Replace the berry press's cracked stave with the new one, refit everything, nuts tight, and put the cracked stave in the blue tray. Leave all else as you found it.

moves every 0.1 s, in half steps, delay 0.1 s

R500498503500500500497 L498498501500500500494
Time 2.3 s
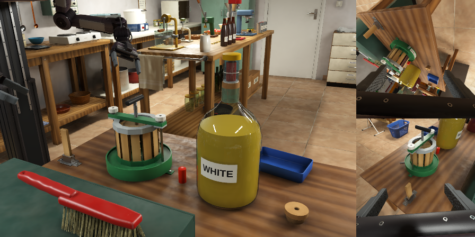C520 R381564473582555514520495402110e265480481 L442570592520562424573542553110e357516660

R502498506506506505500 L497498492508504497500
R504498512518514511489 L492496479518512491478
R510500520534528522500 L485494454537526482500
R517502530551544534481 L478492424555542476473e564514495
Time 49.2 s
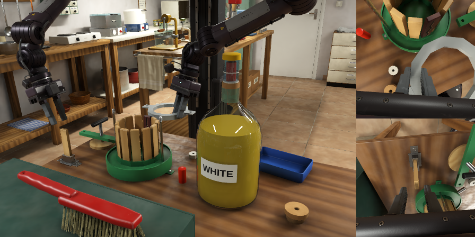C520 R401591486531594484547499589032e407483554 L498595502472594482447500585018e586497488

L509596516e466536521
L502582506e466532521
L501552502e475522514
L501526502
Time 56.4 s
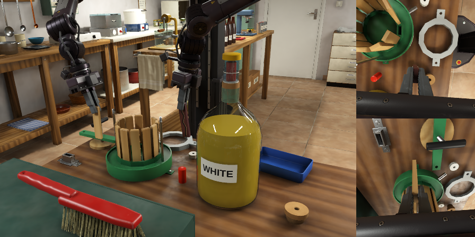C520 R432586498530594483547501588009e399486575 L504582492485599507551502586009e580479474

R628500517 L626482461486506478500e562460509
R628500507 L626482461487506480500
R624500499 L627482460487504480500
R605500487 L628480461486504478500
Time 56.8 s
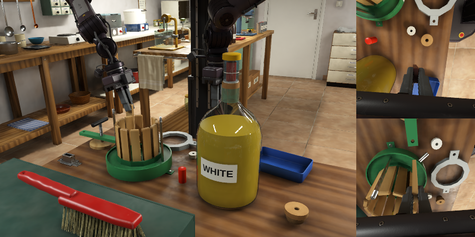C520 R460586502530594483547500588009e404493573 L532579482501600497555502584009e595470477

R575500477 L626480461486506478500
R535500476 L621480462489506478500
R503498480 L614482465489504478500
R490498490 L588484474490504483500
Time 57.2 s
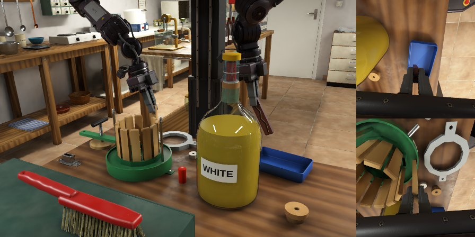C520 R477587498530594484547500588009e412498565 L560575473517598487558501581009e610463485

R494498499 L558488484494502489500
L528494494496500495500
hold
L500498503
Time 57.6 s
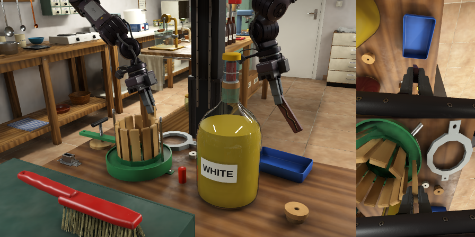C520 R476587496530594484547500588009e412497564 L574572469525595482559500580009e616460491

hold
hold
hold
R497500502
R494502502 L496498505
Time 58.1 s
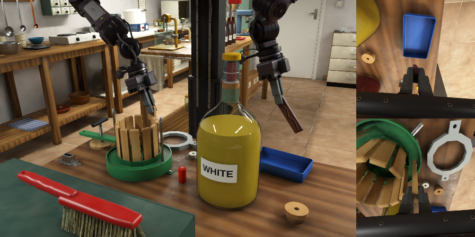C520 R476587496530594484547500588009e412497564 L574572469525595482559500580009e616460491

R496502501
hold
R498498501
hold
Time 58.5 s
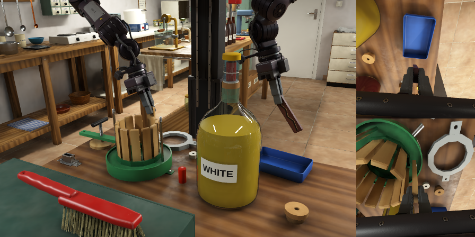C520 R476587496530594484547500588009e412497564 L574572469525595482559500580009e616460491

R500498503500500500507 L500498503500500500507
R496500498 L499508506500502500500
R490500490 L500524510500504500500e489504488
R486500485499500498500 L500548510500504500500
R487504482 L498568504
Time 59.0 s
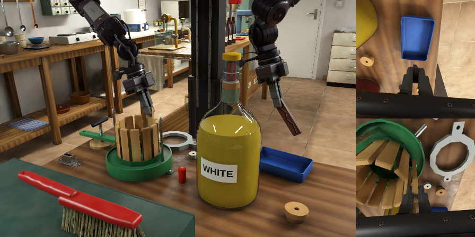C520 R474587494530594484547500588009e412497564 L574576470524595482561500579009e615461490

R490508487499502498500 L498580504
R495510496 L498582501
R500514503 L500576503
R501516504 L499570506
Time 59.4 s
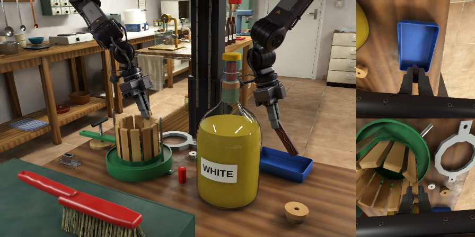C520 R473589491531594483548500588009e413497563 L574594470525595482561499579009e608468485

R501516504 L496556508
R500516503 L488542511497500500500
R500512503 L482536516498500497500e460530487
L477536520498500497507
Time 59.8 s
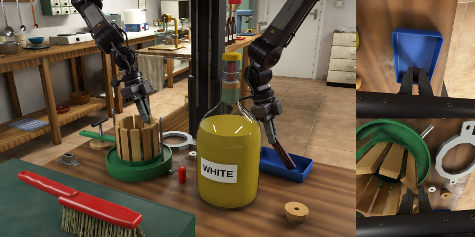C520 R473593492531594483548500588009e414499562 L572606472525595481561500579010e601476483

L479540518498500497500
L484544515
L490546510
L495544506
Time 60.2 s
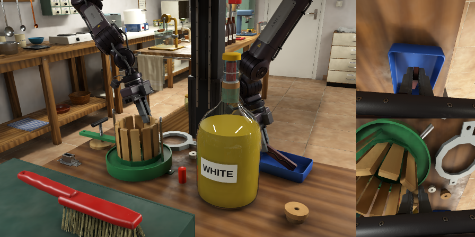C520 R473594492531594483548500588009e415499562 L568616475527594479561500579010e592485482

L500536503
L501528502
L501518502
L501508502
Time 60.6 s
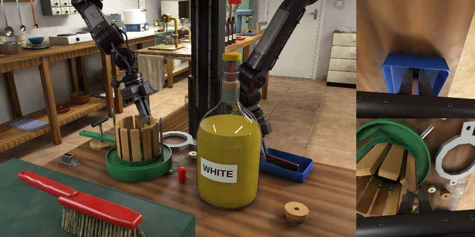C520 R473594492531594483548500588009e415499562 L568624475527594479561500579010e588490483

hold
L498498501
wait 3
L500498500
hold
hold
R500500503500500500523 L500498503499500498522
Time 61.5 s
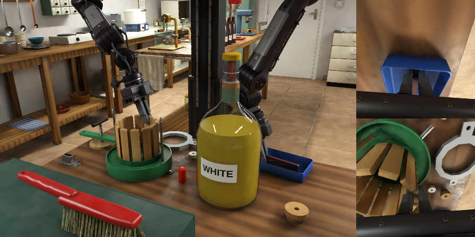C520 R473594492531594483548500588009e415499562 L568624475527594480561500579010e587491484

hold
L500500503
hold
hold
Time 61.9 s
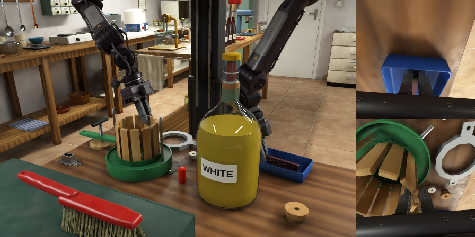C520 R473594492531594483548500588023e415499562 L568624475527594479561500579010e587491484

hold
hold
hold
hold
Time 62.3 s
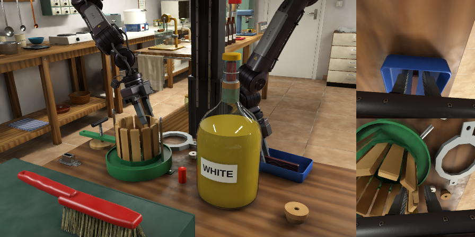C520 R473594492531594483548500588032e415499562 L568624475527594479561500579032e587491484

hold
R492480506 L496482505
R483460510498498501500 L490464510
R468446521493486508500 L474442519498496504500e517470490
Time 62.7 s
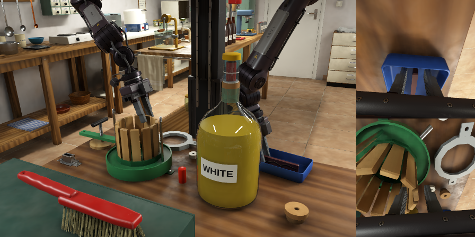C520 R472591492531594483548500588032e414499563 L568622475527594479561500579032e588491483

R449444536489470516504 L459432528497488510503e521468492
R428472551482446529500 L430452543494468522500e516488501
R415506563476422541508 L403480557492450536505e507512510
R410522567476410548500 L390494563492442543500
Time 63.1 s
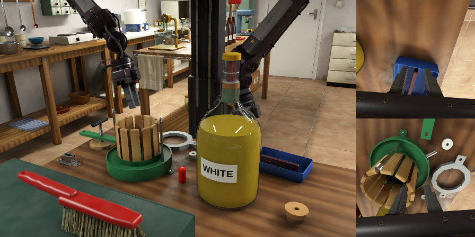C520 R459583501520596480517516597032e404491569 L556611482519596480546509588034e592485482

R409524565481408552511e463456538 L388496561495440544500
R407522567487406552500e468454534 L391496561500438543500
R409522565491408554503e474460535 L391494561502438543504
R416526561497414552500 L391494561507440542500
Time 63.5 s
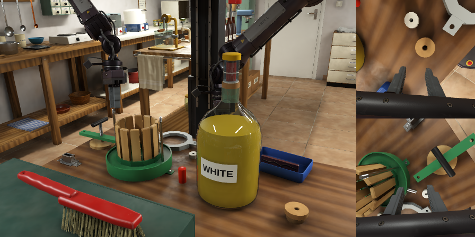C520 R439588515498597474443521580046e395481579 L531610496496598481497519598041e592491486

R426530551500426547500 L393496560510442543500
R452534526502454529500 L401502554512448539500e476540525
R478534501 L416512541512458533500e471538524
R497522492 L447522520507476520500e474530519
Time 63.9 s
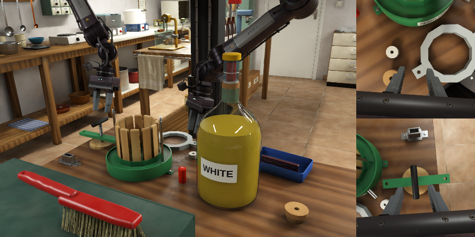C520 R425595523484594470412500547046e393477583 L508610508475595482453505588041e589500492

L480528503e478518511
L496518498
hold
R502498503
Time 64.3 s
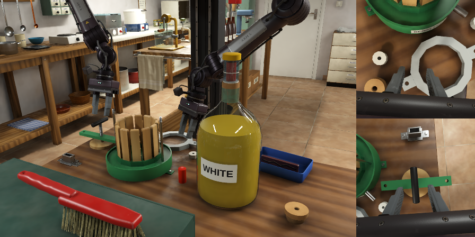C520 R425597522485594470412500547046e393478581 L503615508471594482447500585041e584505495

hold
hold
hold
R502498499 L502500499
L504500499
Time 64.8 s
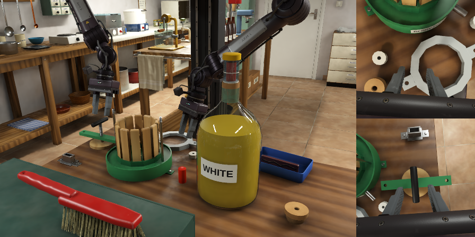C520 R425597522485594470412500547046e393478581 L503615509471594482447500585041e584505495

R503498500
hold
hold
hold
L497510500
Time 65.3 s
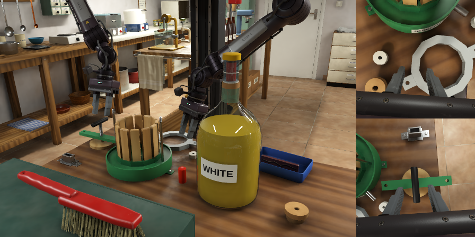C520 R425597522485594470412500547046e394478581 L504615508471594482447500585041e584505495

L493522498
L491534494
L488540494
L489536496
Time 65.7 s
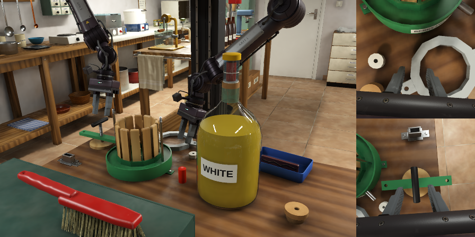C520 R425597522485594470412500547046e394478581 L502621507471594482447500585041e581507496

L492524496
L498512497
hold
hold
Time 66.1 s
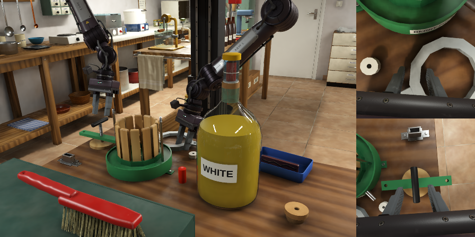C520 R425597522485594470412501547046e394478581 L500626506471594482447500585041e577510499

L501498502501500502468
hold
L501498502500500500500
hold
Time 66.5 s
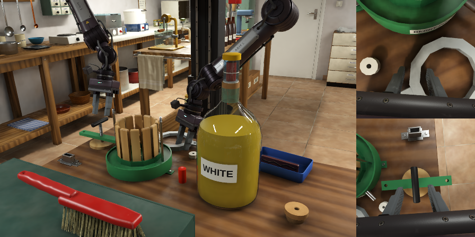C520 R425597522485594470412501547046e394478581 L500625506471594482447499585035e578510498

hold
hold
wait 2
L501482502
L501458502e516482481
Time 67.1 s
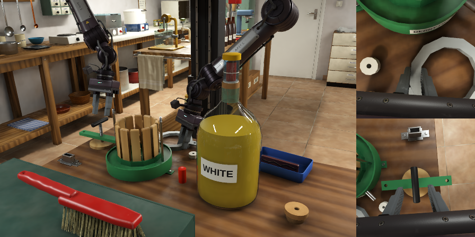C520 R425597522485594470412501547046e394478581 L500625506471594482447500585018e578510498

L502424499e531468472
L502396499e544462472
L494382489e541460474
L485384476e529464478
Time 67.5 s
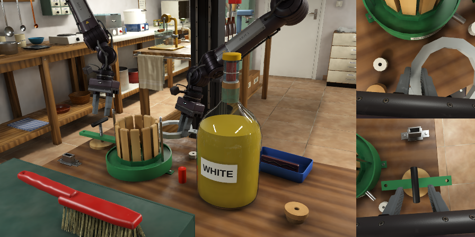C520 R425597522485594470412501547046e393478581 L500610506471594482447500585018e584504494

L469394456e510474480
L459408438e490484480
L448418424e470490477
L443428418e456492475
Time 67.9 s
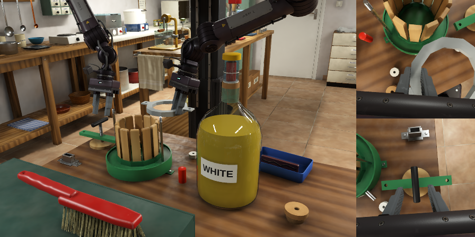C520 R425597522484594470412500547046e393478581 L494587497471594482447500585018e588497489

L440442410e445492474
L438456407e438490474
L438468407e435490476
L443478413e436490481
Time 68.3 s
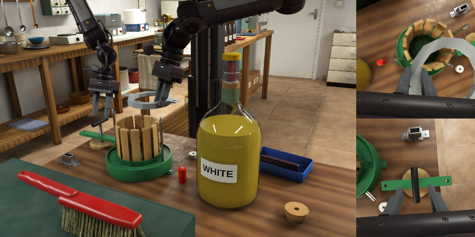C520 R425597521485594470412500547046e393478581 L481575477471594482447500585018e577495483

L464504445e456496491
L486526478
L500530497
R504498502 L505520504
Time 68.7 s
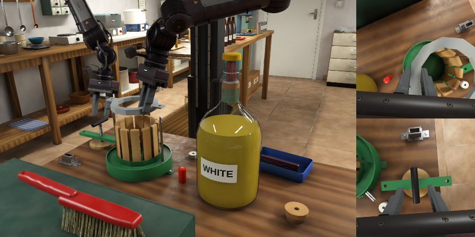C520 R425597521485594470412501547046e393478581 L472575464471594482447500585018e567495481

L505514504
L501512502
L501508502
hold
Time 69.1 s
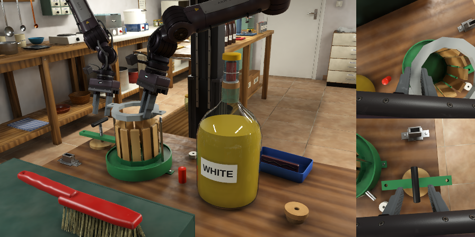C520 R425597522485594470412500547046e394478581 L473580464471594482447500585018e567496482

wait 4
L502496503
hold
hold
hold
L503502500
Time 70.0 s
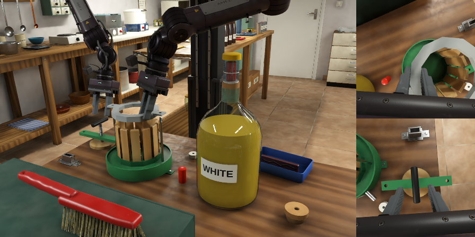C520 R425597521485594470412501547046e394478581 L473580465471594482447500585018e567496482

R501500502 L503506500
R499508498 L503510500
R498520494 L501512502
R498530491 L501514502
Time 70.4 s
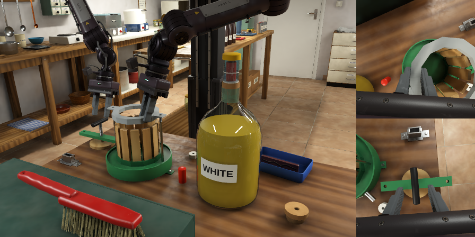C520 R425599521484594470412500547046e394479581 L473582464471594482447500585018e567496482

R497536490 L501516502
R496530491 L502518503
R498520494 L502514503
R500510497 L502506503
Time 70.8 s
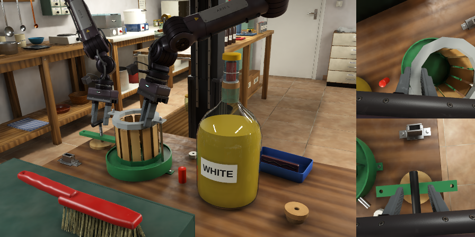C520 R424606519485594470412500547046e396483578 L473586464471594482447500585018e566498483

hold
L503498500
R501498502500500500461
R501498502
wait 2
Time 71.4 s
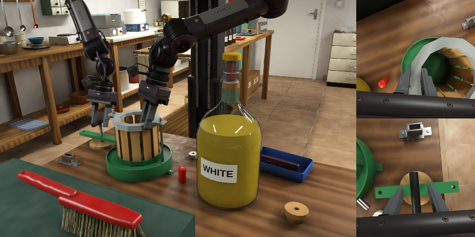C520 R424607518485594470412501547046e397484577 L473587464471594482447500585018e566498484

hold
hold
hold
hold
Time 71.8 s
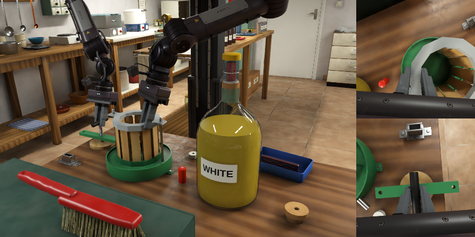C520 R424607518485594470412501547015e397484577 L473587464471594482447500585018e566498484

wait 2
L501502502
L501506502
L501510502
L501510502
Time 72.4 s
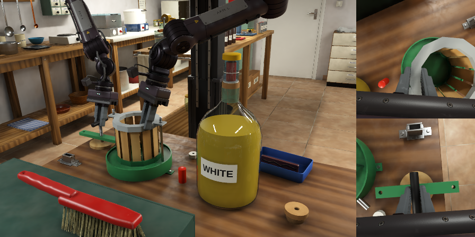C520 R424607518485594470412501547015e397484577 L473588464471594482447500585018e566498484

L502506503
hold
hold
hold
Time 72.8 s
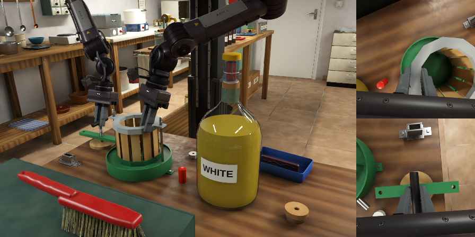C520 R424607518485594470412501547015e397484577 L473590464471594482447500585018e566499484

L503500500500500500524
hold
hold
hold
L501498502
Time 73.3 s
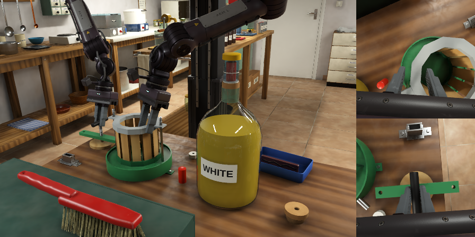C520 R424607518485594470412501547015e397484577 L473590464471594482447500585042e565499484

hold
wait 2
R501480502 L506482505
R501458502 L516464508
R502424499498500501500 L534448512502498499500
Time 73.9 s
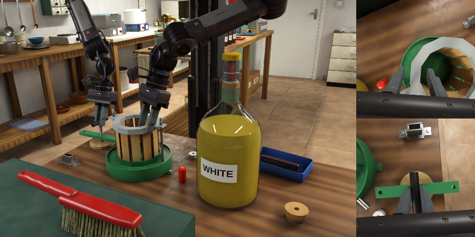C520 R424606519485594470412501547015e397483577 L473588465471594482447500585042e566499484

R506396501 L553448518504496495500e536480488
R511380492 L580488520509494488500e536484495
R520382483 L600536520514490482504
R534390465e496468478 L604560535517488480500
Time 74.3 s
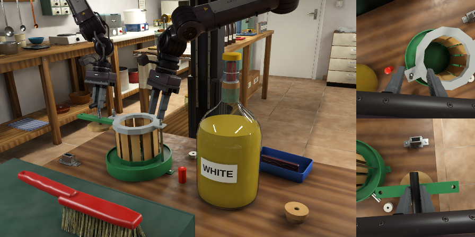C520 R424586518484594470412500547015e391473584 L484581468476596484445499583042e575495483

R548402451e505478446 L595562554519486478505
R559410438 L579562573516486478500
R565416434 L564564582513488480500
R572430429 L542576566509492486500
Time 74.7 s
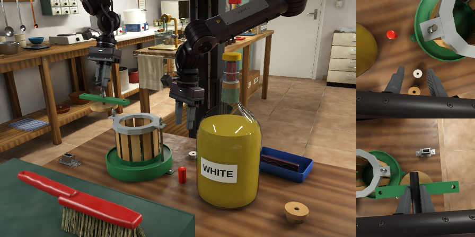C520 R433564508484594470412500547015e392468575 L504594479492600496436498577042e580498487

R578446424 L522584539506496491500
R583470418 L509568516502498496500
R584492415e573504398 L504544505
R581510422e577510413 L503520500
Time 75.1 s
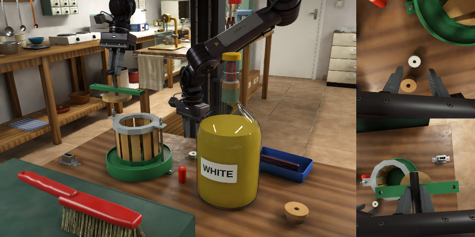C520 R449553492484594470412500547015e402468553 L510611489500600501433500574047e577505492

R571516432
R544526462
R514532489
R498528504
